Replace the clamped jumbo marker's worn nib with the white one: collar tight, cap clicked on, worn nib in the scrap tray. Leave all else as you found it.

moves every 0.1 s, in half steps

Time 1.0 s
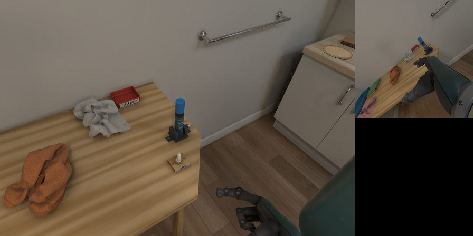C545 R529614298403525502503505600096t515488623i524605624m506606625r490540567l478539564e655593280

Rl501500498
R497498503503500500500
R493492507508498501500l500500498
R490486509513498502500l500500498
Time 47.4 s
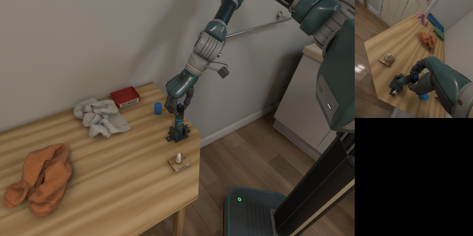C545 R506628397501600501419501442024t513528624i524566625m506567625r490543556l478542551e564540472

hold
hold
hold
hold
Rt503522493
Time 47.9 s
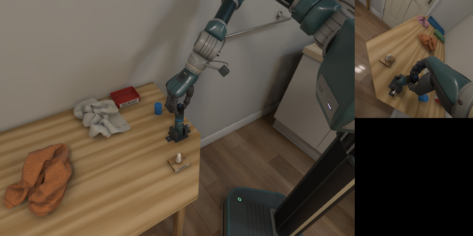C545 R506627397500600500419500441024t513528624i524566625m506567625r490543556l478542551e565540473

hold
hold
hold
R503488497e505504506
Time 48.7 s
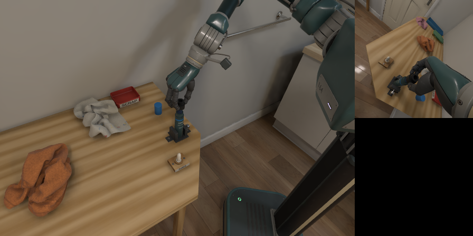C545 R507621397500600500419500441024t514527624i524566625m506567625r490543556l478542551e567540475

R499462496500502500500
R495468488500508500500t502519494i498490497m500491496
R487478479500514500500
R471500464500522500500
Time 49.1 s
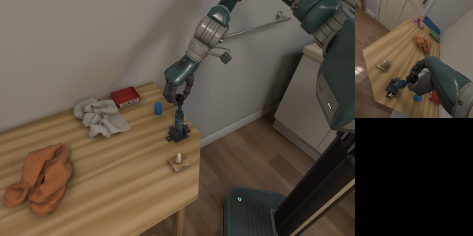C545 R504615395500600500415500447024t514527624i524566625m506567625r490543556l478542551e567537473

R458522449500528500500
R447544437501530499500
R445558434501530501500
R446572436501530501500e426548419
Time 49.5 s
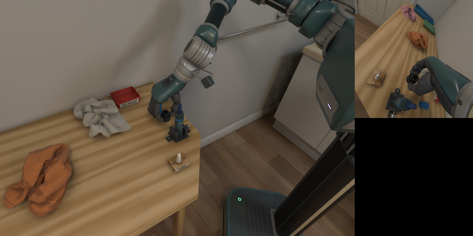C545 R494623384501600500407501463024t514527624i524566625m507567625r490543556l478542551e553542461

R451580442499528501500
R456588448499526501500
R463592458501524501500
R474592467501520501500
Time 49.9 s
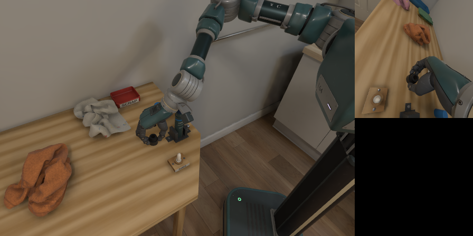C545 R484643373501600500401501484024t514527624i524566625m507567625r490543556l478542551e541555445

R484586479501516501500
R494566490500510503500
R499542496
R501520499500502500500
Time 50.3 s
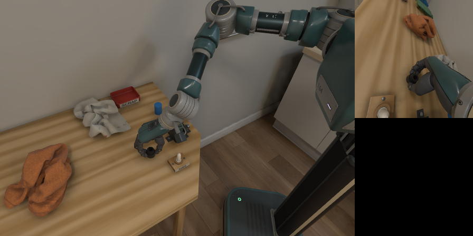C545 R482656371500600500401500490024t514527624i524566625m507567625r490543556l478542551e538566439

Rt503519494m500492497
hold
hold
hold
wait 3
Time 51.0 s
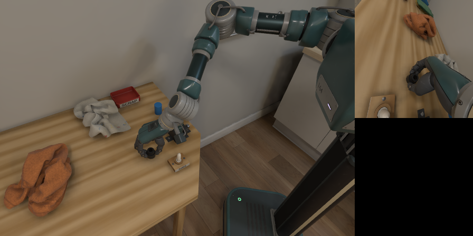C545 R482656371500600500400500490024t515527624i524566625m507567625r490543556l478542551e538567439

R501502499496500501500
R501506501491500502500
R503510503493500504500
R503508500t502514496i499492498m499494498
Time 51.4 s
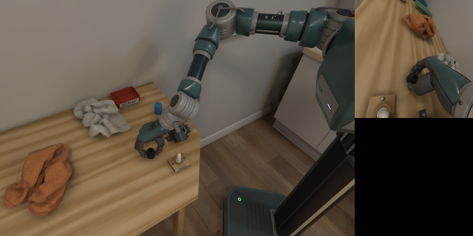C545 R482657371499600496400498490024t515527624i524566625m507567625r490543556l478542551e539569441

R503506497499500501500t501505499i500497499m500498499
R502504496t500499500i500501500m500501500
Rt500499500i500502500
R501502499t500498500i500502500m500502500
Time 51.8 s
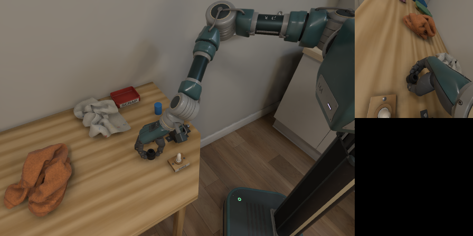C545 R482658371498600495401498490028t515525624i524568626m507568625r490543556l478542551e539570441

Rt500498500i500502500m500502500
Rt500497500i500503500m500504500
R501498499i500503500r500500501l500500501
R501492499t500494500i500507500m500506500r500500503l501498503
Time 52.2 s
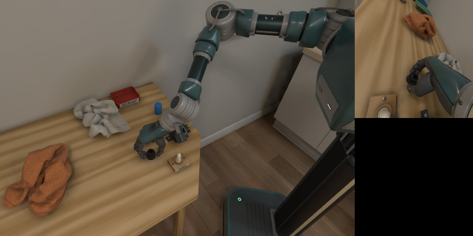C545 R482658371498600495401498490034t515522624i524571626m507572625r490543556l478542551e539570441

R501484499r500497505l501498505
R501472499r500498506l500499503
R503460497500502500500t500504500i499495500m500497501r500498508l500499506
R504432499496508498500e502454511
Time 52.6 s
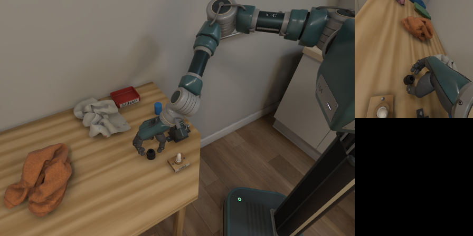C545 R482652371498600495400498491039t515520624i524573626m507574625r490540564l478540557e539567442

R508406503490516498500m500496500
R515388511486526499500t501503500r500501500
R527386519482532500500t501508499i500496499m500496499r500501498l500500499
R542392527477542501500t500501500i500499500m500499500r500500499l501500500
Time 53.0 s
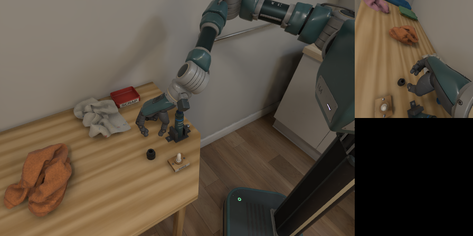C545 R486629374496599484401498511028t515527624i523568625m507570625r490541565l479539559e543555449

R556400536473550503500t500499500i500501500r500500501
R571416547468558507500l500500501
R584432556465566512500e548488564
R594456561465574518500e539508551
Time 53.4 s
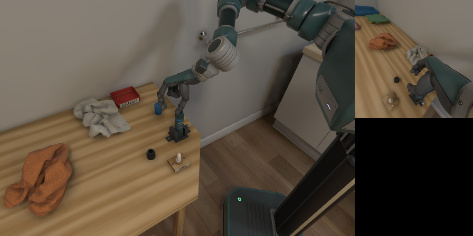C545 R501612384478592467415499553031t515524624i523570625m507571625r490540566l479539560e552550463

R595476563467578523500e526530536
R590504559470580529500e503550513
R578522552473578532500e477536477
R555536535480570531500e451516442
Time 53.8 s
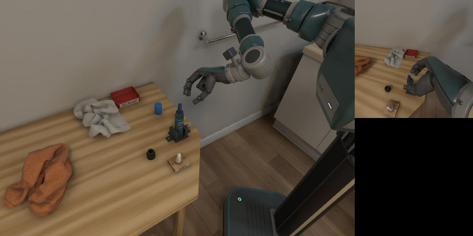C545 R517612396441575471456500590031t515524624i523570625m507571625r490540566l478539560e554557465

R529542520487558528500e445514426
R504538507494542521500e453510432
R492532499498526513500e468504448
R493518498e485496471
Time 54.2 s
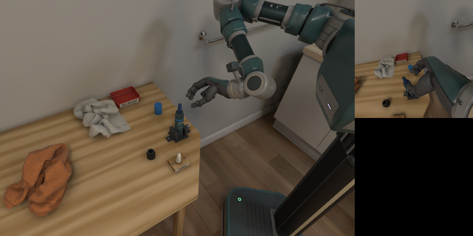C545 R516619398426565486481500598032t515524624i523570625m507571625r490540566l478539560e544559452

R500506497500504500500
hold
hold
R500500497
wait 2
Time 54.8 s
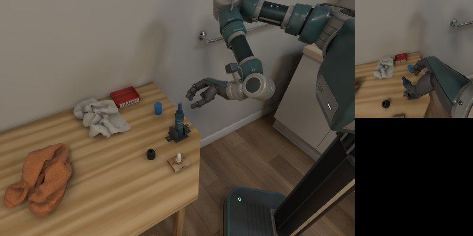C545 R516619398426566486482500598032t515524624i523570625m507571625r490540566l478539560e543558451

hold
R492506494e496488496
R481516493e491476478
R468522491e489472472
R464522489t500502500i500497500m500498500e489472472
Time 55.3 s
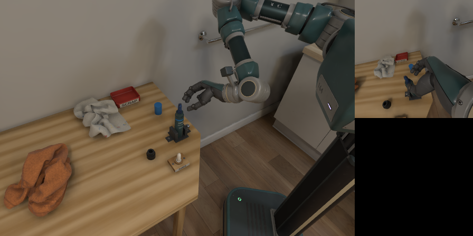C545 R512622398426566486482500598032t515524624i523570625m507571625r490540566l478539560e542555447

R471516491t500504500i500495500m500495500
R482510495
R493504498t500501500i500499500m499500500
Rt500505499i500498499m500498499r500500499l500500499
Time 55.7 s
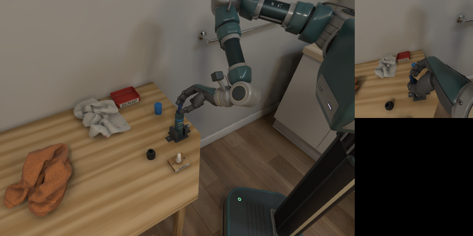C545 R508625397426566486482500598024t515527624i523566625m506566625r490540566l478539560e541553444

Rt500501500i500499500m500498500
Rm500499500
Rt500504500i500497500m500498500r500500498l501500499
Rt500503500i500496500m500496500r500500501l501500501
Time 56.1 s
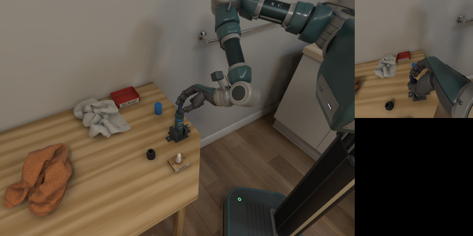C545 R508625397426566486482500598021t515529624i523565625m506565625r490540565l478539559e541553444

Ri500495500
Rt500502500i500496500m500496500l500500501
Rt500502500i500495500m500496500
Ri500495500m500496500
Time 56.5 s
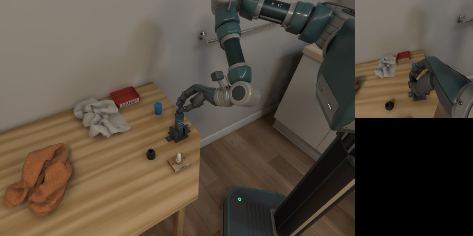C545 R508625397426566486482500598012t515533624i523559625m506560625r490540566l479539560e541553444

Rt500503500i500495500m500496500
Rt500498501i501500500m500496501
Rm500495500
Rt500503499i500497499m500499499r500500499
